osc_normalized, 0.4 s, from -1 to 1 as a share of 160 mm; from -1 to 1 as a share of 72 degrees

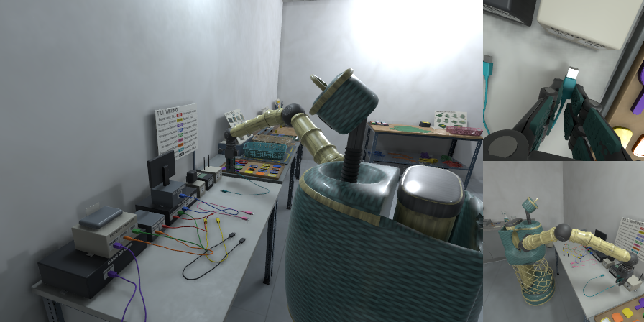R 908 -515 899, -1 0 -100, 36 -93 0, 14. Base. Camera -106 699 1474, 58 -76 -31, -79 -61 2

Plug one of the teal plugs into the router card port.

[0.124, -0.056, -0.172, -0.002, 0.002, -0.004, 1.00, 0.000, 0.000, 0.000]
